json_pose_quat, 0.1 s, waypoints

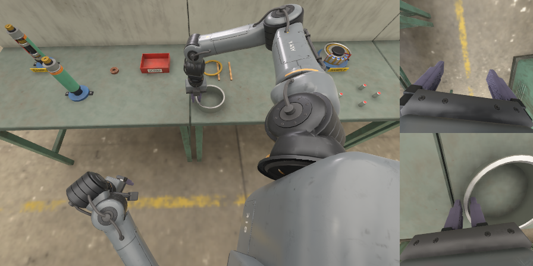R 348 -569 32, 1 0 -100, -93 -37 -1, 21. L 462 -35 85, 0 0 -100, 0 100 0, 94. Base. Head -73 64. Camera 178 -59 736, 12 -42 -90, -96 -29 0
{"right": {"position": [0.348, -0.569, 0.032], "rotation": [0.004, -0.826, 0.563, -0.002], "gripper": 0.021}, "left": {"position": [0.462, -0.035, 0.085], "rotation": [0.000, 0.000, -1.000, 0.000], "gripper": 0.094}, "base": [0.000, 0.000, 0.000], "head": [-1.281, 1.118]}

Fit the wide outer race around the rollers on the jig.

{"right": {"position": [0.349, -0.569, 0.032], "rotation": [0.000, -0.826, 0.563, 0.001], "gripper": 0.000}, "base": [0.000, 0.000, -0.001], "head": [-1.278, 1.118]}
